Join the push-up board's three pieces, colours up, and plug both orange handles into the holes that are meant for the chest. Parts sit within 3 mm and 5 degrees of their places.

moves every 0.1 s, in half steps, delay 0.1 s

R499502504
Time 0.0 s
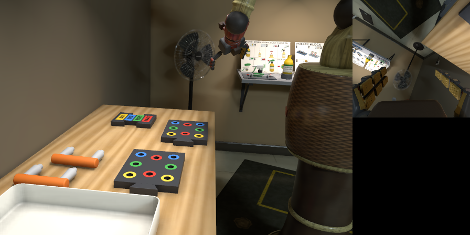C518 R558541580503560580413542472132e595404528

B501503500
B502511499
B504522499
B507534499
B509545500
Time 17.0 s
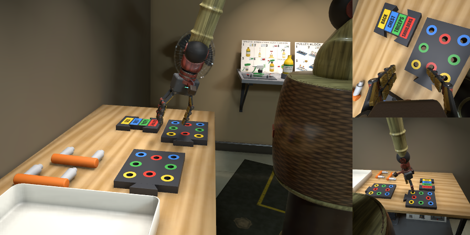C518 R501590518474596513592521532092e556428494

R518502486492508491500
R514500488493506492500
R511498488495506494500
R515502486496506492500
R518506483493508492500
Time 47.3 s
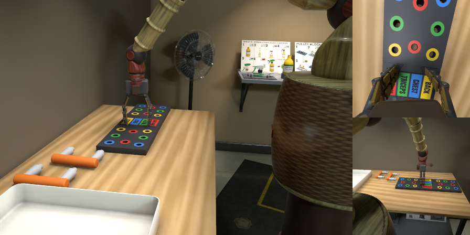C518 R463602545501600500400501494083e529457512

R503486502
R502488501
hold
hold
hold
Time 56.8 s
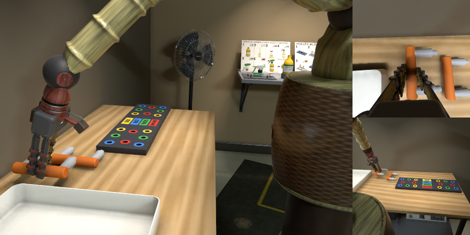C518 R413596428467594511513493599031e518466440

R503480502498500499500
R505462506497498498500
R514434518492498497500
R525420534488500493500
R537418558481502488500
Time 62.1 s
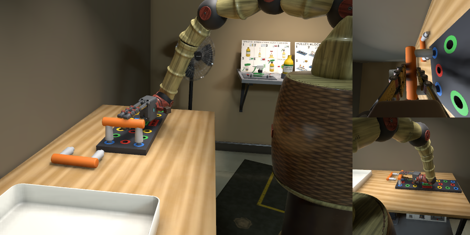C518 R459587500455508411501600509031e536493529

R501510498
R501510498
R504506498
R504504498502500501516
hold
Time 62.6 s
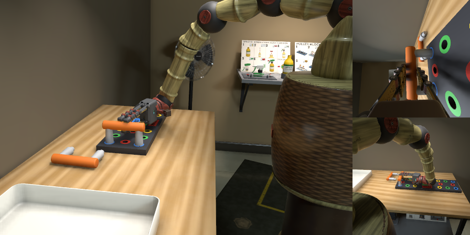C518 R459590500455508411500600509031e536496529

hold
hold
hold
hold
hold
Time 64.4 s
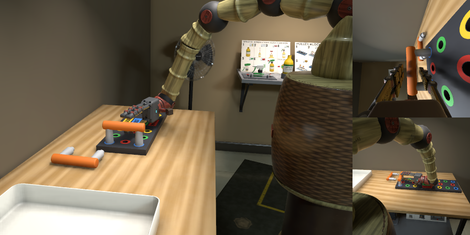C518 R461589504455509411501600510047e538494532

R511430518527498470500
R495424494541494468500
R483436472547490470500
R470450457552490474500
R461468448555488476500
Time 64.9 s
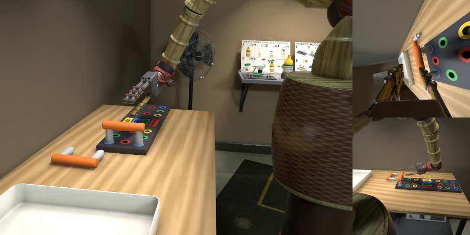C518 R462572507464546419524589540047e539455524

R457478443556488482500
R454484441555490486500
R452488437554490491500
R446490432555490493500
R442494424550488497500
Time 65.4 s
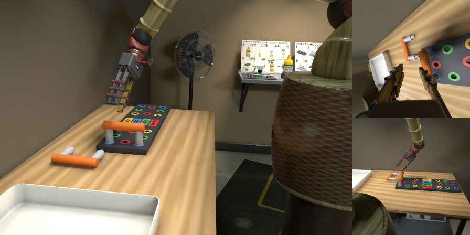C518 R449569493479583449528555578047e534436498

R437496418544488498500
R435502417540486497500
R433506415534486495500
R435514417530486493500
R442526424527488490500
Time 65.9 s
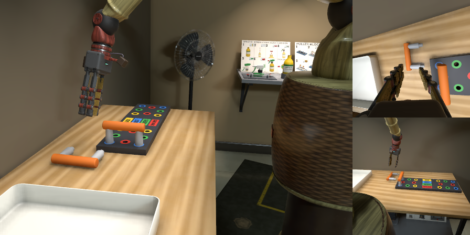C518 R432570471487597480519522596047e524442474

R457552443527494488500
R477572468526498485500
R494578488522502487500
R502568501517504490500
R506548505511502496500
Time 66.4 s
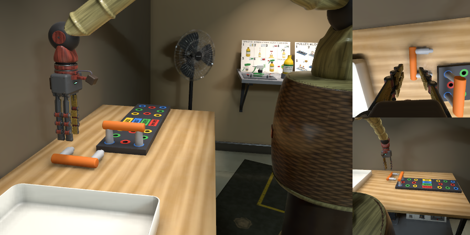C518 R422586460500600502517498599047e515467461

R506530505508500499500
R505510504
hold
hold
hold
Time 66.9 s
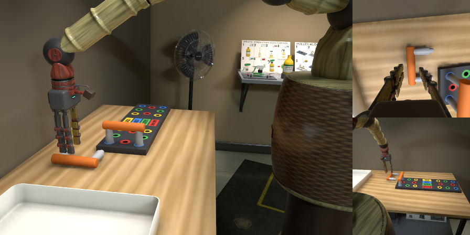C518 R423592460501600507517493598047e514471460

hold
hold
R505496504
R506496505
hold
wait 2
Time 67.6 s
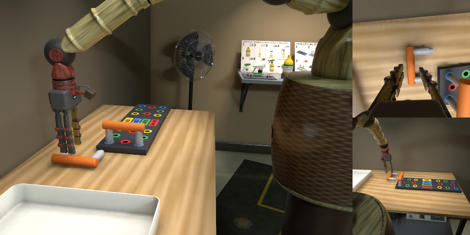C518 R423592461501600507517493598047e514470460

R503504502
R505514504
R508530503
R506540502499498502500
R505544504
R504536505
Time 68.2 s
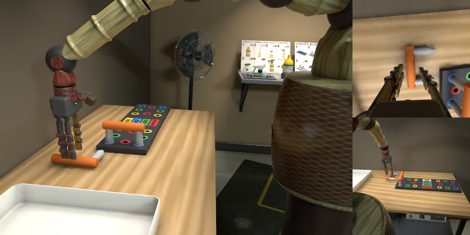C518 R424600461501600507517493598047e513477461

R505526504
R505514504
hold
hold
hold
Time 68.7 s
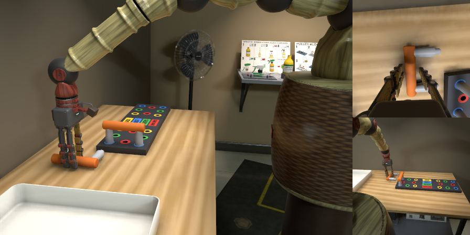C518 R424605462501600507516493598047e513480461

R503496500
R503496500500500500496
hold
R504496501
hold
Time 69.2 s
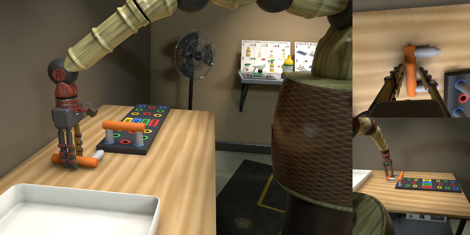C518 R423605462501600507516493598047e513481461

hold
R503496500500500500460
R503496500500500500460
R504496501500500500460
hold
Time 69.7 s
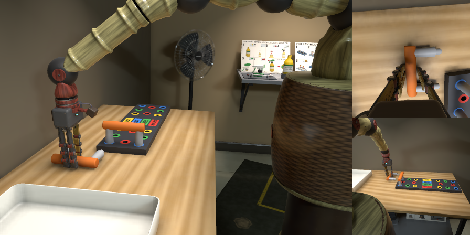C518 R423606461501600507516493598031e513481460

hold
hold
R503494502
R503486502
R504474501
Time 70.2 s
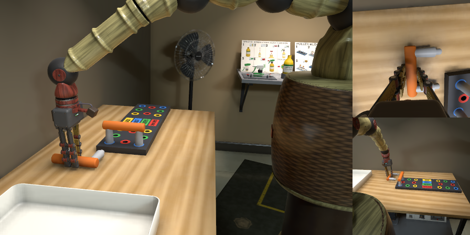C518 R424606461501600507516493598031e513481461

R503462500
R503456500
R503462502
R503472502
hold
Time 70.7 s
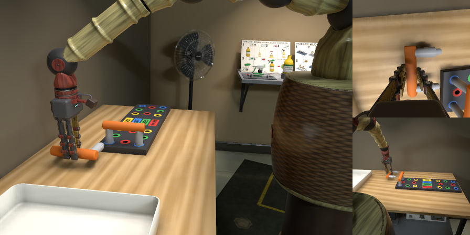C518 R424598461501600507516493598030e514474461

hold
R504496501
hold
hold
hold
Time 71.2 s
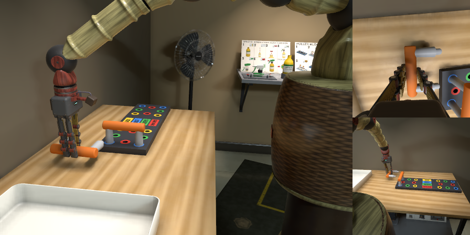C518 R423597461501600507516493598030e514474461

R503480502503494500500
R505462504504488501500
R504432511509478502500
R512410521511470498500
R514398541516464495500
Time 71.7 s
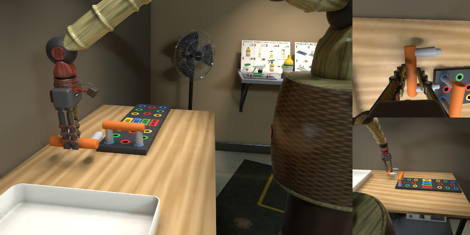C518 R424585464499599512502488599030e516462460

R521406558519460492500
R525422576521458488500
R527436588524458485500
R529454594523458482500
R531466596523458480500
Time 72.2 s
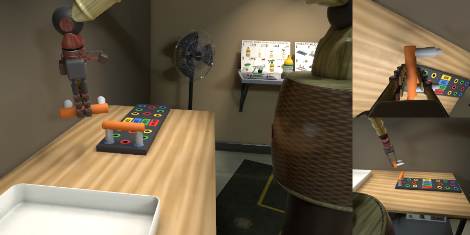C518 R429568480501596528467473591031e520450462

R532478594522458477500
R533484592522460477500
R532490591522460474500
R530492590522460471500
R531496588520460470500
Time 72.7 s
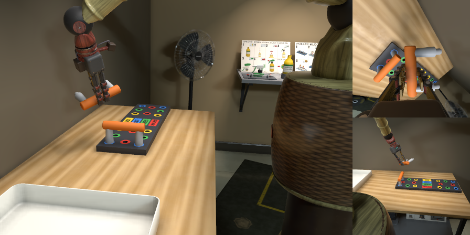C518 R437564506507587549428471563030e522447469

R531498586518460469500
R529496584520462467500
R529494584521462466500
R528494583519462464500
R528496583518464463500
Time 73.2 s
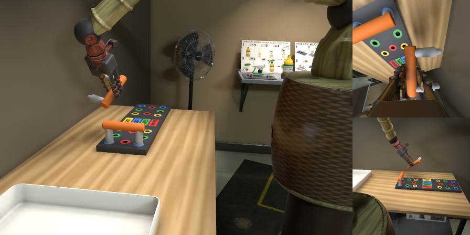C518 R444563528512575565405489530030e521449475

R529498584516466462500
R529498584517466460500
R529496584516468459500
R531496583517470458500
R529496584515470456500
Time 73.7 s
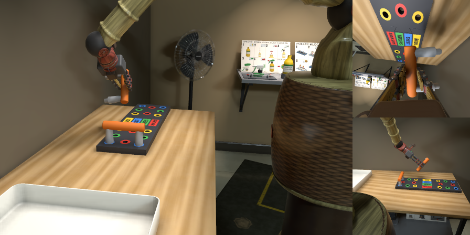C518 R450563550515560579403522501030e521454482

R529498584515470456500
R528496586515472456500
R531496586513476455500
R531496588513478455500
R532496591513478455500
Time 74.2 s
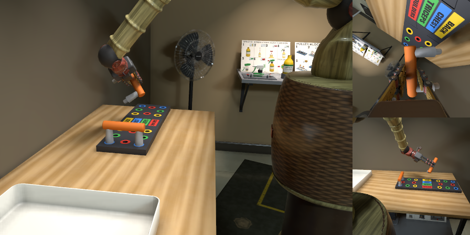C518 R457563569516545588419556486030e521459489

R532496594513478455500
R534498595513480455500
R534500598515484454500
R535502601515486454500
R535506604513488455500
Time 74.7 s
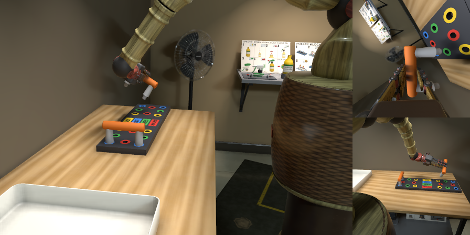C518 R465563597516526595455588483030e523469505

R535512604512488457500
R533532592512490461500
R529552574512490464500e508602546
R519564542510490467500
R509564512508490473500
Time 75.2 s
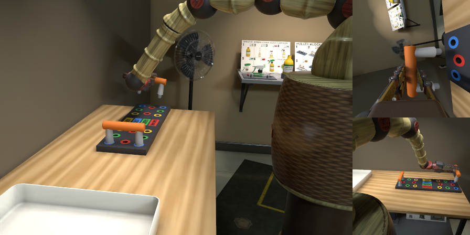C518 R472573619514512598489599489030e526488517

R502548494503492482500
R503530492503494490500
R502512497501498496500
hold
hold
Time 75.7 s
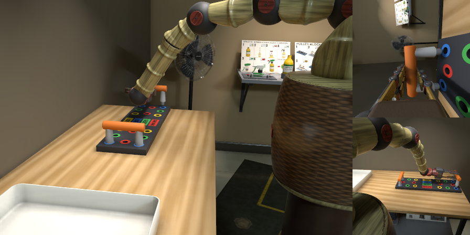C518 R472582618512509599499600491030e526497517

R504496498
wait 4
R502494494
R500494493
hold
hold
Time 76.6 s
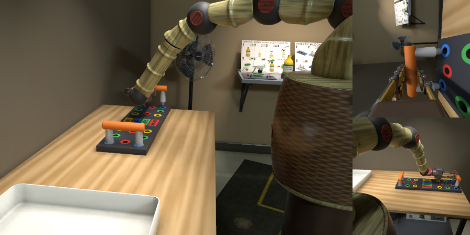C518 R472582618512509599499600491030e526497517

hold
R505498496
R505502496
R505506496502500501500
R505508496
R504508498
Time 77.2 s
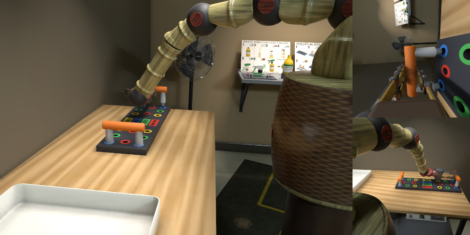C518 R472583618512509599499600491030e526499517

R502506497
R502506497
R502506497
hold
hold
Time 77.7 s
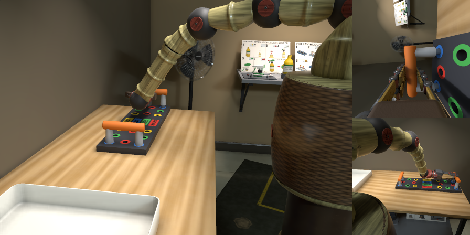C518 R472586618512509599499600491030e526502517

hold
hold
R502500497
R502506497
R502510497
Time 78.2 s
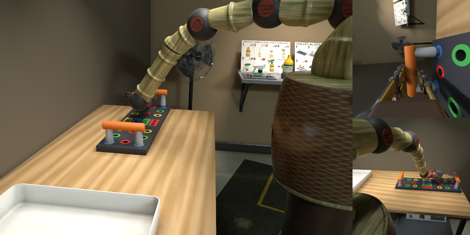C518 R472587618512509599499600491030e527503517

R502510497
R502506497
R502502497500500500517
hold
hold
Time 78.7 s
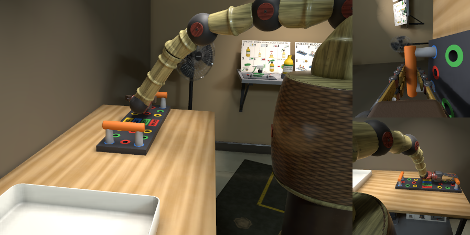C518 R472590618512509599499600492030e527506516

hold
hold
hold
hold
hold
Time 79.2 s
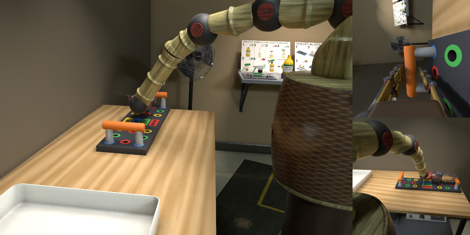C518 R472590618512509599499600491048e527506516

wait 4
R501492486
R499490472
R497484458
R496480455498498499500
R496470465490494497500
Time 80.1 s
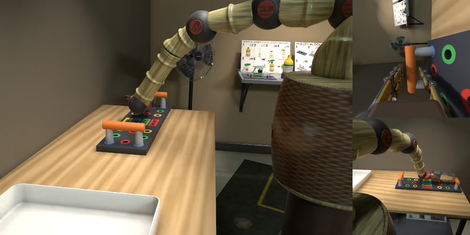C518 R472589613512509599499600491048e525503514

R498460476479488494533
R501454486472486497500
R501452488466484499500
R499450492459484504500
R498444493458482509500
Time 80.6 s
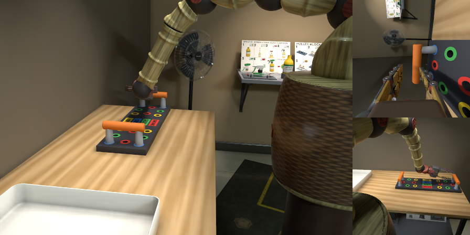C518 R471579606499530595504595470057e527469514

R499444494455482514500
R501442496454482515500
R499438494456482519500
R499438494458484519500
R500440497464486518500
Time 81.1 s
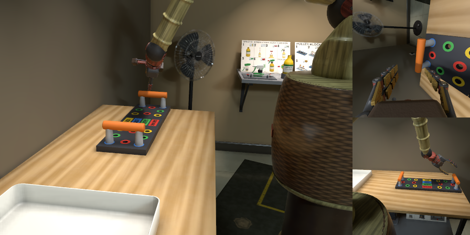C518 R470565605478562576500578437081e542438518

R498446499474488515500
R502460497482492511500
R501470496490496507500
R502484497495498504500
R502494497
